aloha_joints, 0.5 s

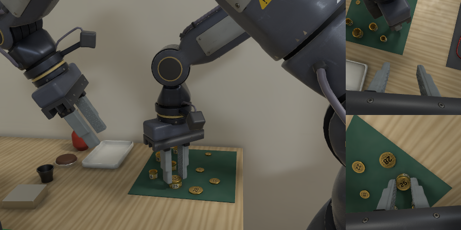R joints -48 76 -5 61 -12 57 53, 448 209 29, 2 0 -100, 0 100 0, 24. L joints 20 37 -7 74 7 79 30, 482 353 141, -13 -45 -88, -85 51 -13, 45. Torso joints 512. Camera -64 503 347, 83 -47 -31, -51 -86 -3
[0.356, 0.649, -0.130, 1.290, 0.129, 1.381, 0.517, 0.41, -0.834, 1.331, -0.092, 1.072, -0.205, 0.988, 0.928, 0.22, 0.512]

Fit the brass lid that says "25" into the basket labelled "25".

[0.356, 0.649, -0.130, 1.290, 0.129, 1.382, 0.517, 0.41, -0.833, 1.330, -0.092, 1.073, -0.205, 0.985, 0.928, 0.34, 0.512]
